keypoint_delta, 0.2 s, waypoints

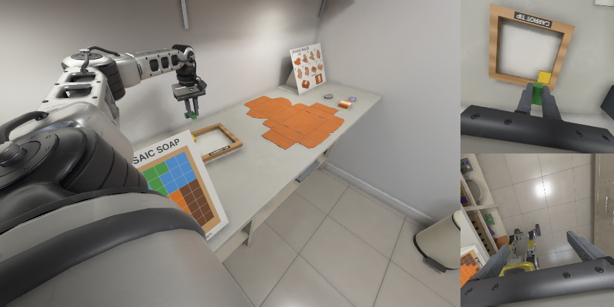R 414 104 -60, 0 100 0, 66 0 -75, 110. L -153 335 619, 1 100 1, -84 1 -54, 18. Base. Head 49 42. Camera 496, 0 67 74, 100 0 0

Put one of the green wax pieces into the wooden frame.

R500500499 L509546509516500508486500488 B500500500 E500500
